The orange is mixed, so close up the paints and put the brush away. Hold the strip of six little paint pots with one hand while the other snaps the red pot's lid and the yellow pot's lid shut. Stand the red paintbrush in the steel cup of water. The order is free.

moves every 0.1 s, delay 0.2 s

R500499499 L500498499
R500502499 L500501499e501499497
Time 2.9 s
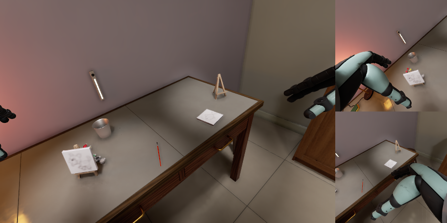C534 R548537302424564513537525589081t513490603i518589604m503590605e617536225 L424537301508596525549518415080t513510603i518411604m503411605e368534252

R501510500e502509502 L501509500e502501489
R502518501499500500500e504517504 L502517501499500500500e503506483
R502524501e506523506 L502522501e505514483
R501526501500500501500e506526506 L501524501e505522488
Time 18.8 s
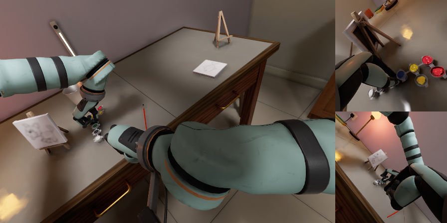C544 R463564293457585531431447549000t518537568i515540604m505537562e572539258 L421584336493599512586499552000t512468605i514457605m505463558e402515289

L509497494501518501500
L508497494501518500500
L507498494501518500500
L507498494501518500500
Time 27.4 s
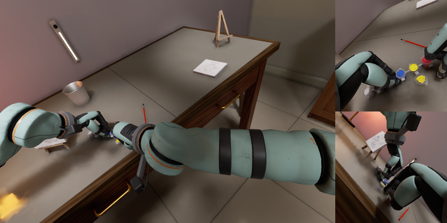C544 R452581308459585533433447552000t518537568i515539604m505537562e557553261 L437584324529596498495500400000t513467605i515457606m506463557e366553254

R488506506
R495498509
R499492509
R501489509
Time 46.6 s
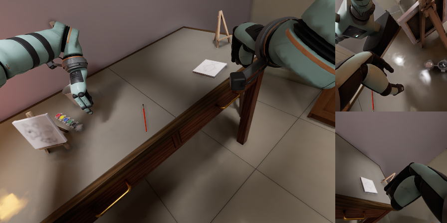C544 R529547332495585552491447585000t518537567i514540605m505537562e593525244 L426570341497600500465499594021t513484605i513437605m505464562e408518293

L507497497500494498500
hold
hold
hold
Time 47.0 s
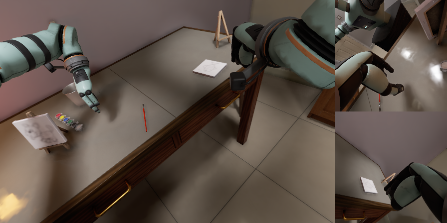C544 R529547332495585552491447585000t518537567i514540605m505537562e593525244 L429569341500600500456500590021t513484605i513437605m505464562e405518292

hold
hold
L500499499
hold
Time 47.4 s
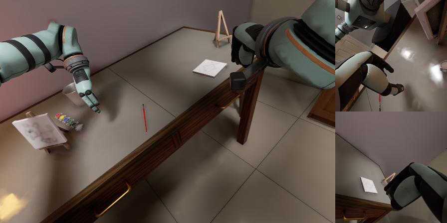C544 R529547332495585552491447585000t518537567i514540605m505537562e593525244 L429569341500600500456500590021t513484605i513437605m505464562e405518292

hold
hold
Lt500501500i500499500
Lt500506501i500493501
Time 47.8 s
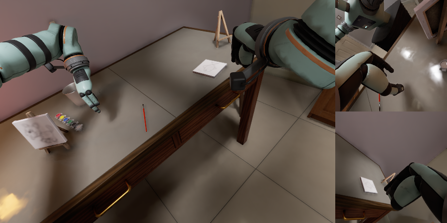C544 R529547332495585552491447585000t518537567i514540605m505537562e593525244 L429570341500600500456500590021t513484605i513437605m505464562e406518293

Lt500516501i500484501
Lt500522499i500478499
Lt500520498i500482498
hold
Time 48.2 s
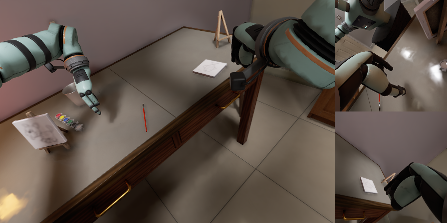C544 R529547332495585552491447585000t518537567i514540605m505537562e593525244 L429570341500600500456500590042t513498606i512421606m505464562e406518293

Li500496499
Lt500502499
hold
hold
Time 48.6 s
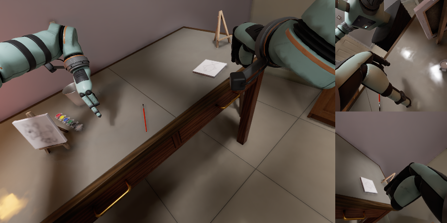C544 R529547332495585552491447585000t518537567i514540605m505537562e593525244 L429570341500600500456500590059t513510603i512412604m505464562e406518293

hold
L505499496500495500500t500492500i500504501
L510500495500490500500t500488496i500509499
L513501494500486500500t500484490i500514492
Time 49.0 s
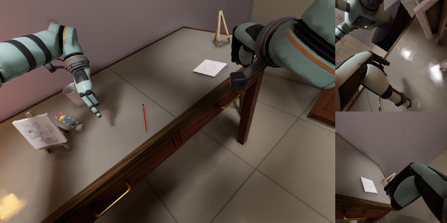C544 R529547332495585552491447585000t518537567i514540605m505537562e593525244 L430570341500600500453500588058t513508603i512412604m505464562e405519292

L516502493500483500500t500487488i500514487
L517502493500481500500t500488491i500511489
L517502494499481500500t501489495i501510494
L518502494499481499500t501491498i501510498
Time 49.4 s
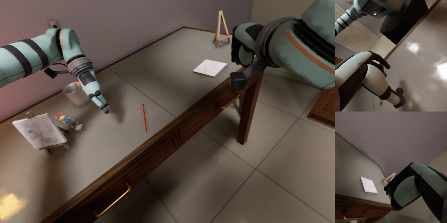C544 R529547332495585552491447585000t518537567i514540605m505537562e593525244 L436572339499600500433500574030t513490592i513431593m505464562e400519290

L518502493500481499500t501489499i501510499
L517502493500482500500t500495500i500502500
L517502494500482500500t500497499i501504498m500500499
L517502494500482500500t500504500i501504500m500500501
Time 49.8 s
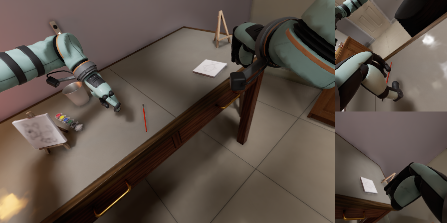C544 R529547332495585552491447585000t518537567i514540605m505537562e593525244 L444573336500600499415500553013t514478591i514441591m505464562e394520287

L517502493499481500500t501500500m500500501
L517502493499481500500t500498500i500503501
L517502494500482500500
L517502494500482500500t500497500i499500500
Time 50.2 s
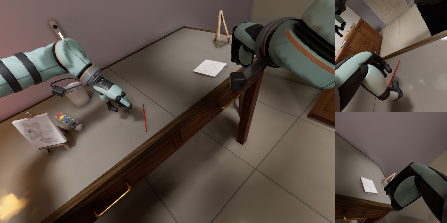C544 R529547332495585552491447585000t518537567i514540605m505537562e593525244 L452575334499600498404500526012t514479590i515445591m505464563e390521284

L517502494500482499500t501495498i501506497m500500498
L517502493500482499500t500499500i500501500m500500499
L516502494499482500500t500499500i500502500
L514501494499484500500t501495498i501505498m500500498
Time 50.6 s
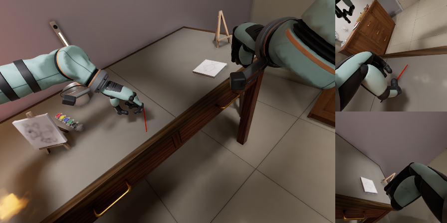C544 R529547332495585552491447585000t518537567i514540605m505537562e593525244 L459577332500600498400500499006t515474589i515448590m505464562e388521282

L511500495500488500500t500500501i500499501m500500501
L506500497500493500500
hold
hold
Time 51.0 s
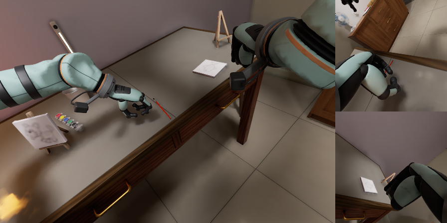C544 R529547332495585552491447585000t518537567i514540605m505537562e593525244 L464578331501600497402500481005t515473590i515448591m505464562e387521281

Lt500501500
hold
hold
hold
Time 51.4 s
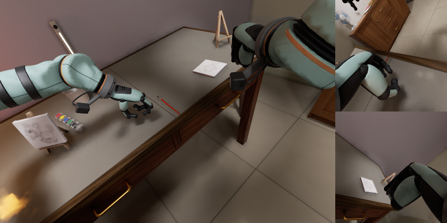C544 R529547332495585552491447585000t518537567i514540605m505537562e593525244 L464578331501600497402500481007t514475591i515447592m505464563e387521281

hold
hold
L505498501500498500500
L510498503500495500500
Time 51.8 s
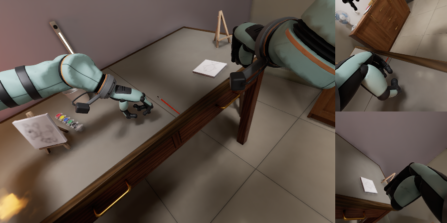C544 R529547332495585552491447585000t518537567i514540605m505537562e593525244 L464578331501600497402500481007t514475591i515447592m505464563e387521281

L518498507500491500500
L524497511501487500500
L528497514501485500500
L529498514500485500500
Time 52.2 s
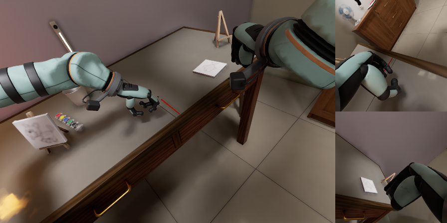C544 R529547332495585552491447585000t518537567i514540605m505537562e593525244 L471578334501600497405500468007t514475591i515447592m505464563e392519285

L528498513500485500500
L528499511500486500500
L525501504500491499500e535479507
L513499504501493500500e537467498
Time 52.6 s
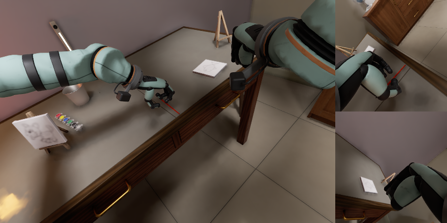C544 R529547332495585552491447585000t518537567i514540605m505537562e593525244 L484578341501600496415499448007t514475591i515447592m505464563e405514290

L502495506502495500500e525476496
hold
L499498499
hold
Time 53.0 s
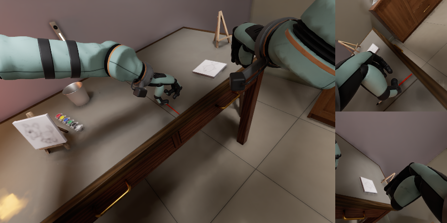C544 R529547333495585553491447584000t518537567i514540605m505537562e593525244 L487578343502600497418500442007t514475591i515447592m505464563e414504289

L500499498
L500503498
L501509498
L502516499500500501500
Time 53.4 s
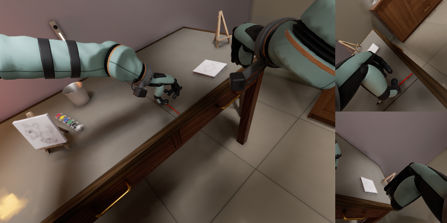C544 R529547333495585552491447585000t518537567i514540605m505537562e593525244 L487579343502600497418500443007t514475591i515447592m505464563e414505289

L502519499
L501516499
L500512498
L500508498
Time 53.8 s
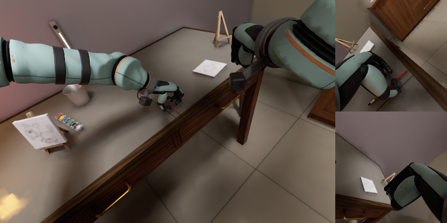C544 R529547332495585552491447585000t518537567i514540605m505537562e593525244 L487587343501600497418499443007t514475591i515447592m505464563e417506291

L500504498
L500501498
hold
Li499499500
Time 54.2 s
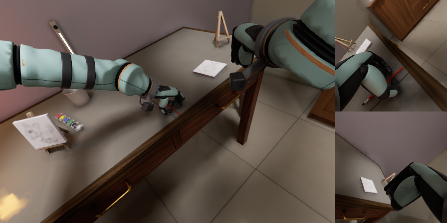C544 R529547333495585553491447585000t518537567i514540605m505537562e593525244 L487590343502600497418500443007t514475590i515447591m505464563e418507292

hold
Li499499501
Lt501499500i500500501
Lt500496500i500504501
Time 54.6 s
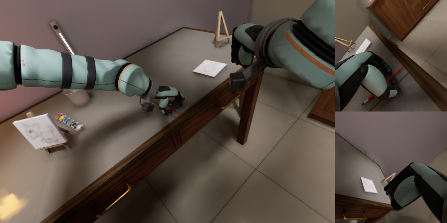C544 R529547333495585552491447585000t518537567i514540605m505537562e593525244 L487590343502600497418500443007t514475590i515447591m505464563e418507292

L500499499
Li500504501
Lt500498501i500504501
Lt500498501i500504501
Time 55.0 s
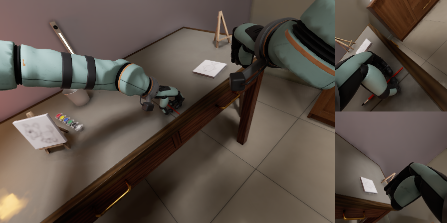C544 R529547333495585552491447585000t518537567i514540605m505537562e593525244 L487590343502600497418500443002t514471590i515450591m505464563e418507292

Lt500497500i500504500
Lt500496500i500505500
Lt500496500
Lt500496500i500503500
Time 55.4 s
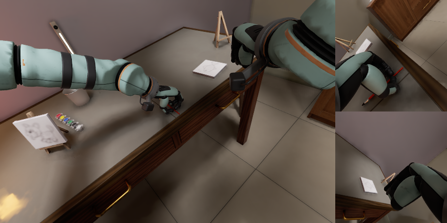C544 R529547333495585553491447585000t518537567i514540605m505537562e593525244 L487590343502600497418500443000t514468590i516455591m505464563e418507292

Lt500499499i500501499m500500499
Lt501497497i501503497m500500497
hold
Li501504498m500500497
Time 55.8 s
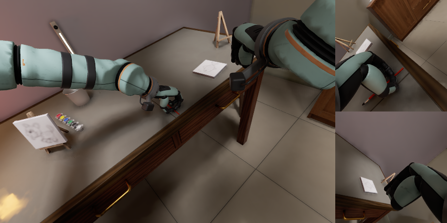C544 R529547333495585552491447585000t518537567i514540605m505537562e593525244 L487590343502600497418500443000t514468590i516456591m505464561e418507292

Lm500500497
hold
hold
L500496498t500496499i500504499m500500497
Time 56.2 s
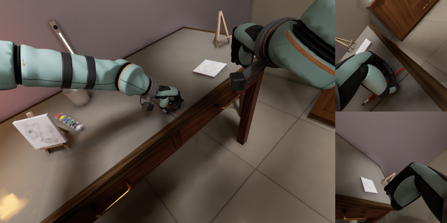C544 R529547333495585552491447585000t518537567i514540605m505537562e593525244 L487590343502600497418500443000t515468590i516456591m505464558e418507292

L500493498
L500490498
L500488498
L500484498
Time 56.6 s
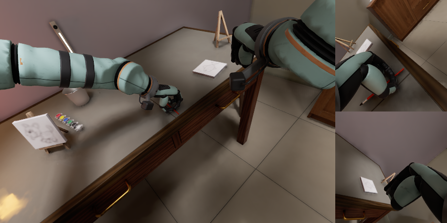C544 R529547332495585552491447585000t518537567i514540605m505537562e593525244 L487588343502600497418500443000t515468591i516456592m505464555e418506291

L500480498
L500481498
L500486498
hold
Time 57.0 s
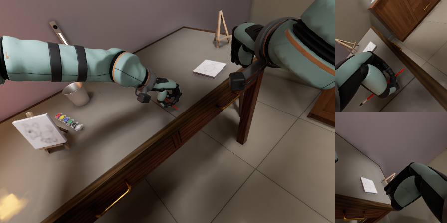C544 R529547332495585553491447585000t518537567i514540605m505537562e593525244 L487581343502600497418500443000t514468591i516456592m505464555e416504289

L501497499
hold
L500498498
L499497498
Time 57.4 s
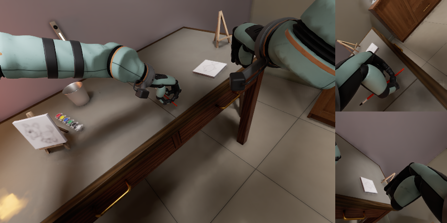C544 R529547333495585552491447585000t518537567i514540605m505537562e593525244 L487580343501600497418499443000t514468591i516456592m505464555e416504289

L495494500500499498500
L489491502499497495500
L479485505498495491500
L471479508497493487500e462521494
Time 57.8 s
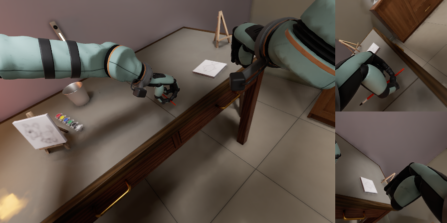C544 R529547332495585552491447585000t518537567i514540605m505537562e593525244 L485578344505600496419502441000t514468591i516456592m505464555e412505288

L466476510496492486500e460524491
L464476510496492485500
L465475510497491485500
L466476509496491485500
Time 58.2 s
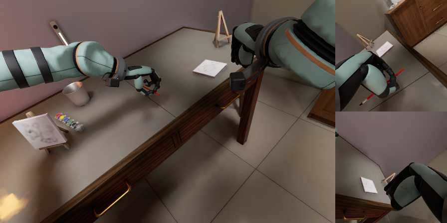C544 R529547332495585553491447585000t518537567i514540605m505537562e593525244 L472569349527596493428515432000t514468591i516456592m505464555e394515284

L466476509496492485500
L466476509496492485500
L466476509496491485500
L466476508496491485500
